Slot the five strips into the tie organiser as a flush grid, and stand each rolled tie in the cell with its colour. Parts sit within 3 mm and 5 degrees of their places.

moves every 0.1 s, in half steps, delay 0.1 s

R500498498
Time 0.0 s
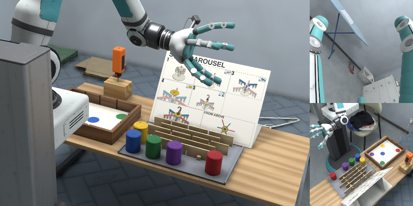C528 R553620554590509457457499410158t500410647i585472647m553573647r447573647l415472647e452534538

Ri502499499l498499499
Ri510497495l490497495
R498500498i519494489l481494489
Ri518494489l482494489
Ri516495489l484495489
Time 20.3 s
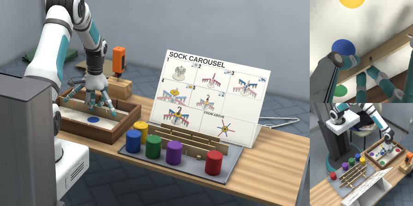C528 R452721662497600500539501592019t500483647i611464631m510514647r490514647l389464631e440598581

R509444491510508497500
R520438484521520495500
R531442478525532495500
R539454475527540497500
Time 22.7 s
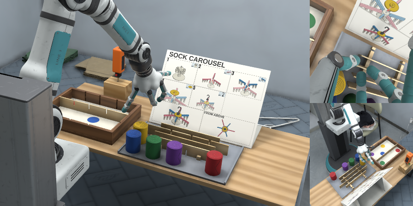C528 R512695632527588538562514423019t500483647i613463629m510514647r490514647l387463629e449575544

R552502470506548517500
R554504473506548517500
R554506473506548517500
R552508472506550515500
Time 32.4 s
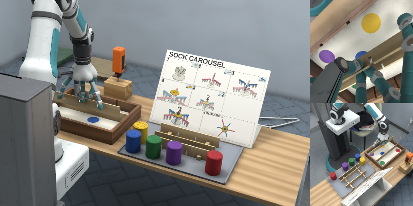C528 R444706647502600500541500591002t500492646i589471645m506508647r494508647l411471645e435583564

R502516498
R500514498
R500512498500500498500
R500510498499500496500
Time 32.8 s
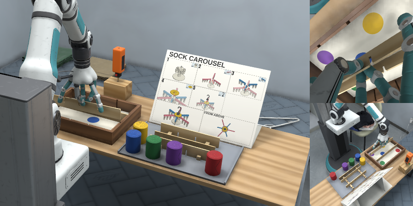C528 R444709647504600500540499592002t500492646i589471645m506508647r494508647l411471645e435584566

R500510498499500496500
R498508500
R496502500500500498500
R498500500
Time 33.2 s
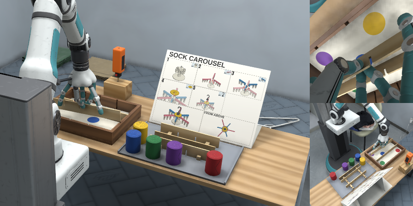C528 R444712647506600499540499592002t500492646i589471645m506508647r494508647l411471645e434585568

R500504498502500502500m494494495r504494495
R502506496503500506500
R502508496503500508500
R502506498503500506500
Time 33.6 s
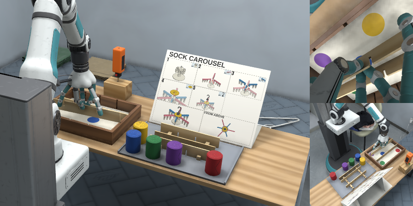C528 R444713647505600500540498592002t500492646i589471645m506508647r493508647l411471645e434586568

R502502498
hold
hold
hold
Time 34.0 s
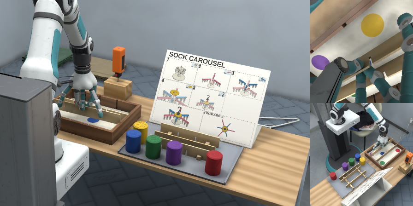C528 R444714647502600501540498592002t500492646i589471645m506508647r493508647l411471645e435586568

hold
R502498496
hold
hold
R502508496501500506500
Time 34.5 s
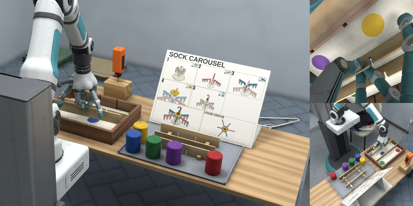C528 R444714647502600501540498592003t500492646i589471645m506508647r493508647l411471645e435586568

R504514497503500510500t500509495i502499499m491490493r507490494l498499499
R506510497501500508500t500515491m488486489r510486490
R504504497t500515490i501500499m488486488l499499499
R502506496499500496500r511487490l501500500
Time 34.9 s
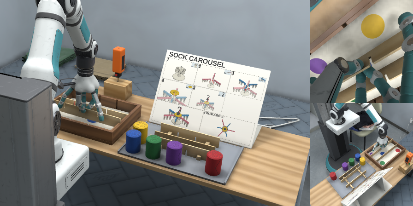C528 R445717647497600502540500592001t500492646i591470644m506507647r494507647l409471645e437587569

R500510498497500492500i499500501r510487490
R498508498i499500501
R498504498
R500504498502500502500
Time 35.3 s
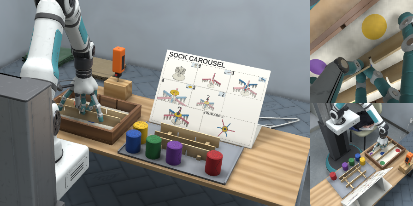C528 R444719647500600500540500592001t500493646i590471645m506507647r494507647l410471645e436588571

R502508498503500504500
R502512496
R502514496500500500500
hold
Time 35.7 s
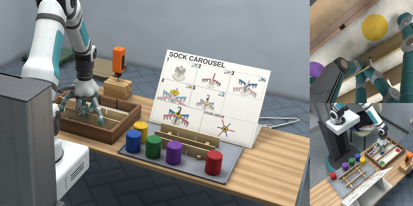C528 R445721646498600501540499592001t500493646i590471645m505507647r494507647l410471645e437588571

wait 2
Rt499511493m490490491r508490493
Rt500504498m497496497r503497498
Rt500499500m500501500r500501500
hold
Rt500499500m500500499r499500500
R500500498m500500499r499500499
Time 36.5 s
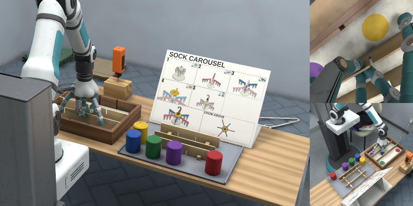C528 R445722647499600501540499592005t500491646i590471645m507509647r493508647l410471645e437589572

Rt500497499m501502499r499502499
Rt500493500i508498496m504505500r497505500l492498496
Rt500491500i513496492r497505500l485495491
Rt500495501i518494488r498504500l484495490
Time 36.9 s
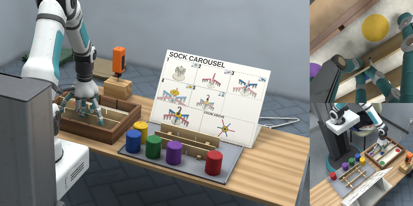C528 R445722647499600501540499592009t500488646i591470645m508510646r492510647l409471644e437589572

Ri513496491m501502500l486495490
Ri510497492l490497493
R500494498i507498494l493498494
R500478498
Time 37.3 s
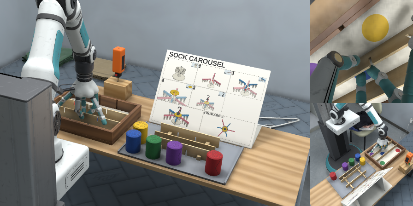C528 R445722647499600501540499592018t500483647i608465634m510514647r490514647l392465633e437589572

R502460496l498499498
R513444492510500497500
R526436485521500495500
R543436477529500492500
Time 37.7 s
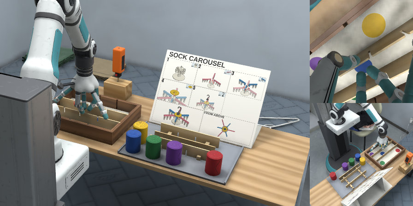C528 R446714646500600505540496592018t500483647i612464630m510514646r490514647l388464629e436585567

R560446471532500490500
R575454465532502488500
R583462462530502486500
R590470459524502485500
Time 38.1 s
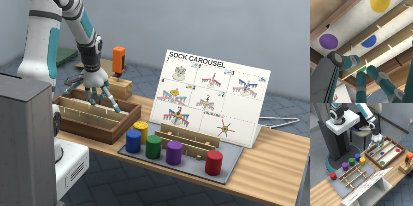C528 R458702641507596528539472588018t500483647i612464629m510514646r490514647l388463629e437575549

R594476457518502484500
R594480459512502485500
R594484459506502487500
R596488460500502488500
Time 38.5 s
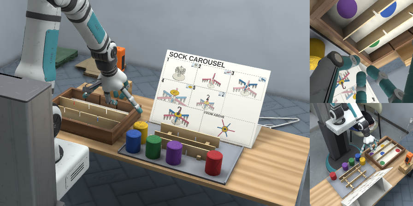C528 R479696633517589541536455582019t500483647i612464629m510514646r490514647l388463629e439572538

R598492460495504489500
R598496460493504489500
R596500460491504491500
R596502460489504495500
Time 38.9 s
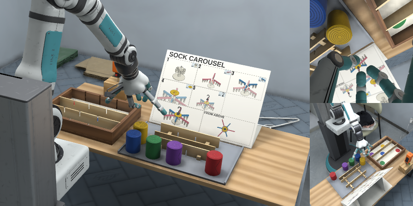C528 R501695625525588539533454582019t500483647i612464629m510514646r490514647l388463629e443572536

R598504460486504496500
R598510460484502498500
R594516461486502500500
R585522466488502502500
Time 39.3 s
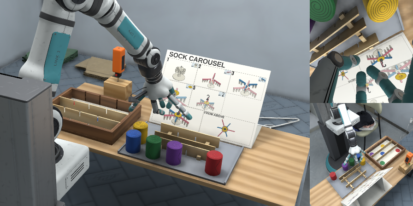C528 R522696616528591530534461586019t500483647i612464629m510514646r490514647l388463629e451575539

R574528469490502503500
R555534477492502503500
R534534484494502503500
R515520492
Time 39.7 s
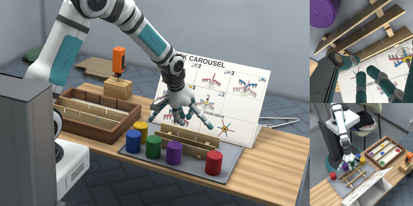C528 R539703610526594522536469588019t500483647i612464629m510514646r490514647l388463629e462580544

R502506498500500500500
R498498500
hold
R498498498
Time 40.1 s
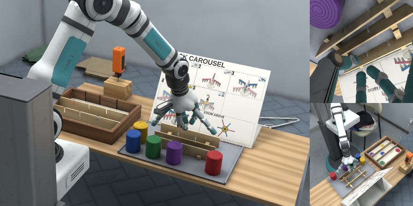C528 R541706609525595521536471589019t500483647i612464629m510514646r490514647l388463629e465582546

hold
R500502498498500504500
R500510500493500507500
R500516500491500511500
R500516500490500513500
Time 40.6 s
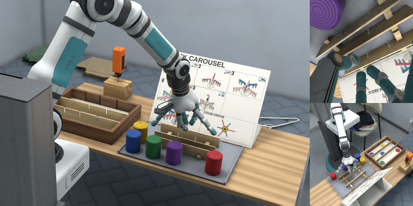C528 R541707609522596518537474589019t500483647i612464629m510514646r490514647l388463629e466583547

R498516498488500515500
R498516498488500515500
R500516500488500515500
R500518500488500515500
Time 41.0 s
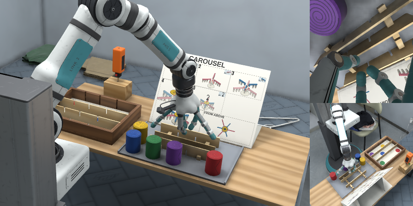C528 R540711609512599510539486591019t500483647i612464629m510514646r490514647l388463629e471587551

R500522500490500513500
R500528500490500513500
R498532500493500509500
R498534500
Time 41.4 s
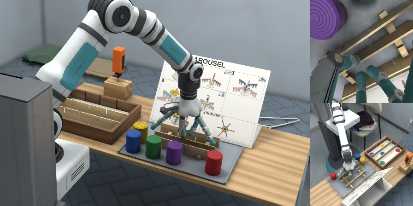C528 R540717609501600501540498592019t500483647i612464629m510514646r490514647l388463629e476593556

R500524498
hold
hold
hold
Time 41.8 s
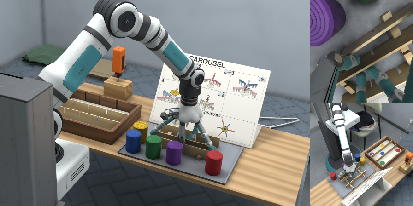C528 R540722609500600500540500592019t500483647i612464629m510514646r490514647l388463629e479596558

R498498500
hold
R496498500
hold
R498498500
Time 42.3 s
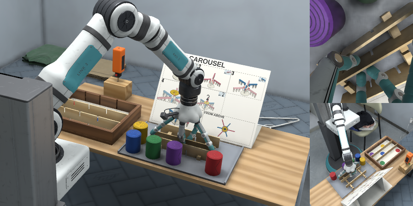C528 R540722609500600500540500592019t500483647i612464629m510514646r490514647l388463629e479596558

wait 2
Rt500502500m499499500r501499500
Rt500505500m497496500r503496500
Rt500505500
Rt500505500m497496500r503496500
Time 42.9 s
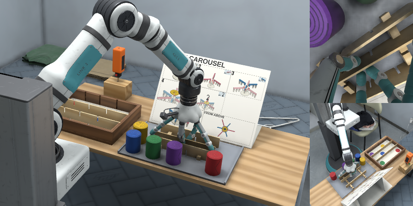C528 R540722609500600500540500592014t500486647i612464629m509512647r491512647l388463629e479596558

Rt500505500m497496500r504496500
Rt500505500m497496500r504496500
Rt500505500m496495500r504495500
Rt500501499m495495501r505494501
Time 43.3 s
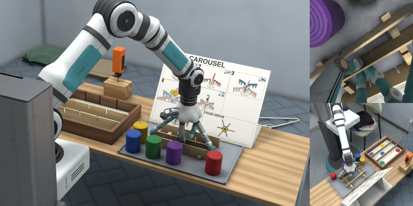C528 R540722609500600500540500592005t500491647i612464629m507509648r493509648l388463629e479596558

Rt500504497i499500501m497497497r503496497l501500501
Rt500507495i495501504m495495494r505494494l506502505
R500498498i494502505m495495493
R500486498t500508496i494502505m494494495r506493494l506502505
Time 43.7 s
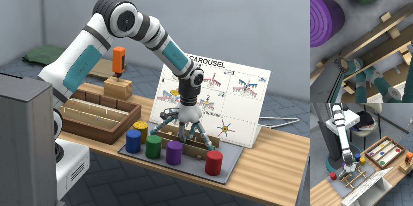C528 R540722609500600500540500592003t500491646i610464631m507508648r494507648l390464632e479596558

R498472500i494502505l506502505
R498458500t500507497i494502505r505493496l506502505
R498448498i494502504l506502504
R500438498i494502504l506502504
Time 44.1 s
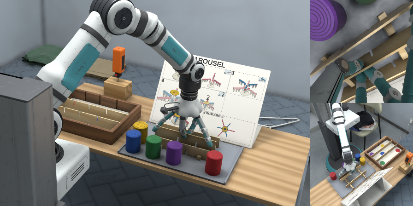C528 R540715609500600500540500592003t500492646i603466637m506508648r494508648l397466637e477594556

R500434498i494502504m494493495l506502504
R498440500i493502504l507502504
R498450500i493502504l507502504
R498472498i494502503
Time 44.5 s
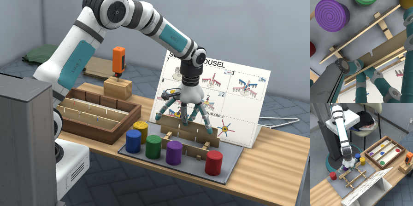C528 R540702609500600500540500592003t500492647i596469642m506508648r494508648l404469642e473589553

R500490498i494502503l505502502
hold
hold
hold
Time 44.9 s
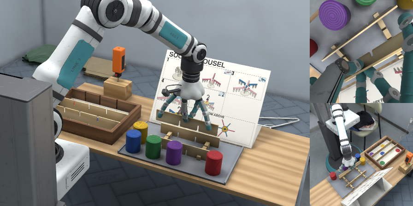C528 R540700609500600500540500592003t500492647i590471645m506508648r494508648l410471645e472588552

hold
hold
hold
hold
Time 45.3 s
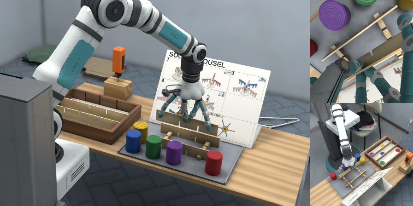C528 R540700609500600500540500592003t500492647i589471645m506508648r494508648l411471645e472588552

hold
R485494504504508499500
R472492511511516493500
R457490519515522490500t500507496r505494496
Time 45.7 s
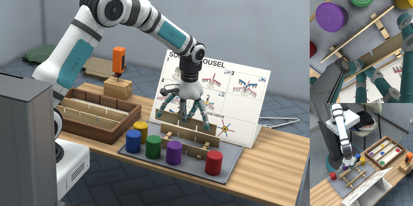C528 R538700610501600502544497590003t500492647i589471645m506508648r494508648l411471645e471587551

R447492524520528488500
R438494530522534485500
R431496534521538480500
R431496534516538482500
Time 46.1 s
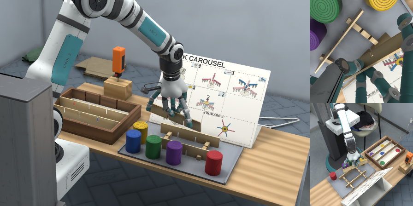C528 R526699616514598515562479576003t500492646i589471645m506508648r494508648l411471645e460580547

R438496530514534486500
R442498529509534489500
R440498531505536493500
R437500532503536494500
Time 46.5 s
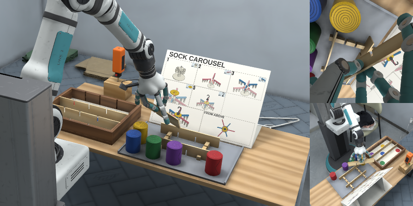C528 R513698624529594518577466554003t500492646i589471645m506508648r494508648l411471645e450576546

R433500536500540500500
R426500541497544508500
R424500545494546515500
R426502543493546521500
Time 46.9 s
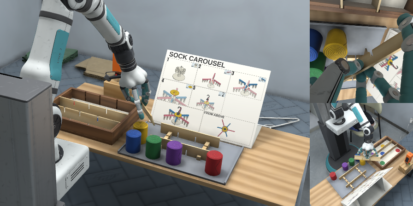C528 R497698632532595506590468529003t500492646i589471645m506508648r494508648l411471645e445578552

R429504539495546528500
R429504537498544530500
R431506540500542528500m493493494r505495496
R431508540501542526500
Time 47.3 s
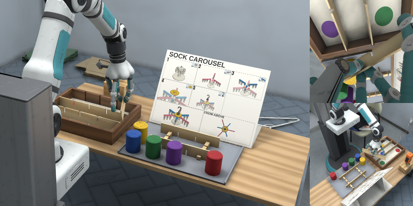C528 R480700641513599495599487496003t500492646i589471645m506508648r494508648l411471645e445583561

R435510536501540520500
R444514531502536512500
R457518523501528506500
R470520514502518502500
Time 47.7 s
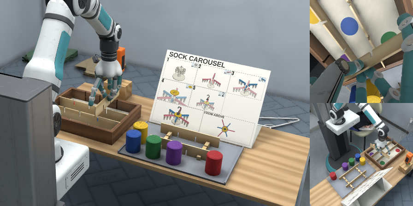C528 R466703649499600494595499467003t500493646i589471645m506508647r494508648l411471645e444587568

R483516506500510500500
R494506501500504500500
R500498498
hold
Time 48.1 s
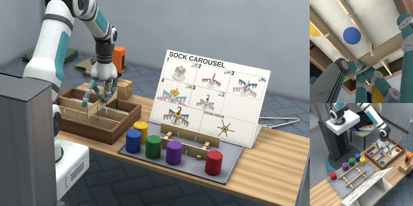C528 R462706651498600494592499461003t500493646i589471645m506508647r494508648l411471645e443589571

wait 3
R502498498
hold
hold
R502504498498502500500
R504510499
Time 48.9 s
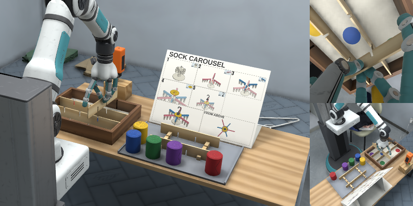C528 R462706651498600494592499461003t500493646i589471645m506508647r494508648l411471645e443589571

R502514498
R500514498498500500500
R500514498
R502512500498500502500
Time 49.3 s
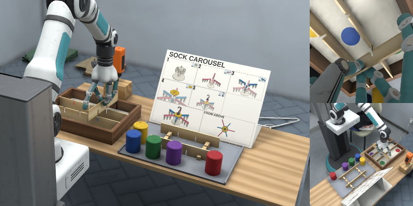C528 R463709651498600492592498460003t500493646i589471645m506508647r494508648l411471645e444591573

R502508500
R502506500
R502502500502500498500
R502502498504500499500
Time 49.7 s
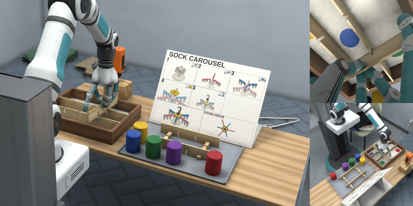C528 R463712652498600491592499460003t500493646i589471645m506508647r494508648l411471645e444592575

R500504496506500497500
R501506494508500497500
R499504494508500497500
R499504494506500497500
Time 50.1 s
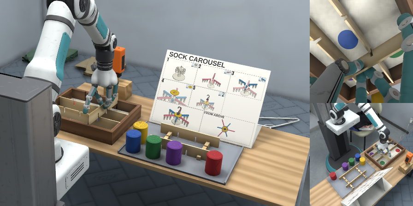C528 R463713651500600496592499460003t500493646i589471645m506508647r494508648l411471645e444591573

R499502496
hold
Rm494493496r506492495
hold
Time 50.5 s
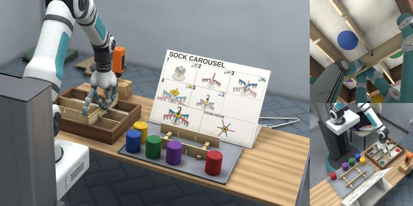C528 R462714651501600498592498460003t500493646i589471645m506508647r494508648l411471645e443590572

Rt499509494i502499499m492491493r508491493l499499500
Rt499517489i504499498m487485487r511485489l496499499
R502500498t499523484m483480482r515480484l497499499
R502516498t499523483i501500500m484480482r515481483l500501500
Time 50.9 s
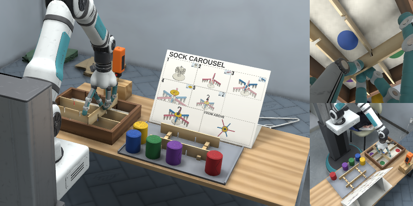C528 R463714651501600498592498460001t500493646i591470644m505508647r494508648l408470644e443590572

R500532496t499522483i499500501l502501501
R500534496t499522484i497501501r515481483l503501501
R500526498t499522484
R500514498
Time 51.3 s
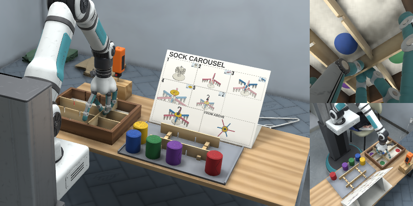C528 R463720651501600498592498460001t500494646i590471645m505508647r494508648l410471645e444592575

hold
Rt499522484r516481483
Rt499522484
Rt499517489m488484487r512485488
Rt500506497m496494497r504495497
Rt500499500m500501500r499500500
Rr500501500
Rt500500499m500501499r500500499
